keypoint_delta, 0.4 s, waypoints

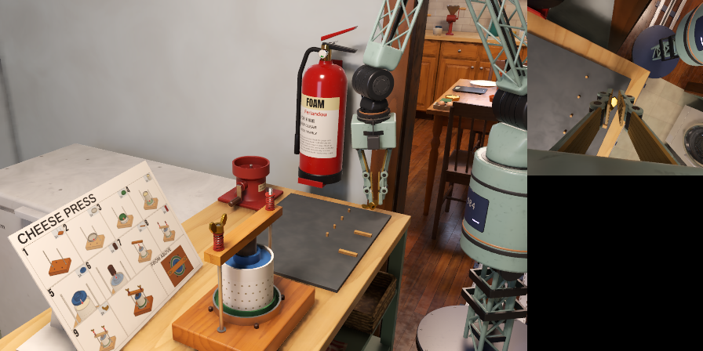R 331 623 1386, 12 99 4, 97 -11 -22, 12. Base. Camera 1582, 0 38 93, 100 -1 0

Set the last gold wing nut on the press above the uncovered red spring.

R462422364426474561402490576 B500500500
